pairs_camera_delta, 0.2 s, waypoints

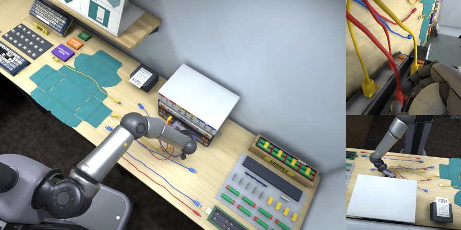R 42 57 1159, 36 -19 91, -83 -51 22, 11, tips 15 21 90, 15 54 92, 6 36 57, -8 35 50. Base. Camera 1130, 5 -45 -89

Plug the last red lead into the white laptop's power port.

position x=-1 y=-1 z=-5 rotation rx=+0.1 ry=+0.0 rz=+0.0 grip=-3 thumb thumb_x=+0 thumb_y=+2 thumb_z=+0 index index_x=+0 index_y=+1 index_z=+0 middle middle_x=+0 middle_y=+0 middle_z=+4 ring ring_x=+0 ring_y=-1 ring_z=+4
